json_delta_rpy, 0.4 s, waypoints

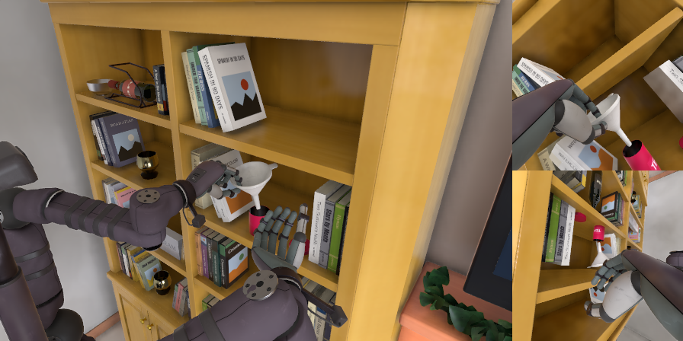R 378 -313 1572, 81 24 54, 24 70 -67, 32, tips 15 18 140, 21 66 141, 4 65 140, -13 66 136, -27 69 121. L 470 -80 1511, 81 -6 -58, -58 4 -82, 0, tips 15 -36 139, 15 -48 140, 7 -37 66, -10 -36 57, -22 -35 52. Camera -112 -594 1934, 71 55 -43, 62 -79 1

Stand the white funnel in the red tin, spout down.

{"right": {"position": {"x": -0.3, "y": 0.0, "z": 0.0}, "thumb": {"thumb_x": 0.1, "thumb_y": 0.1, "thumb_z": 0.0}, "index": {"index_x": 0.0, "index_y": 0.1, "index_z": 0.0}, "middle": {"middle_x": 0.0, "middle_y": -0.2, "middle_z": 0.0}, "ring": {"ring_x": 0.0, "ring_y": -0.6, "ring_z": -0.3}, "little": {"little_x": 0.0, "little_y": -0.5, "little_z": 0.0}}, "left": {"position": {"x": 19.2, "y": -2.5, "z": -33.4}, "rotation": {"roll": 1.5, "pitch": 5.6, "yaw": 1.1}, "thumb": {"thumb_x": 2.0, "thumb_y": -19.4, "thumb_z": -7.3}, "index": {"index_x": 3.2, "index_y": 18.5, "index_z": -9.5}, "middle": {"middle_x": -0.4, "middle_y": 0.1, "middle_z": 0.3}, "ring": {"ring_x": 0.5, "ring_y": 0.7, "ring_z": 0.5}, "little": {"little_x": 0.0, "little_y": 0.4, "little_z": 0.4}}}
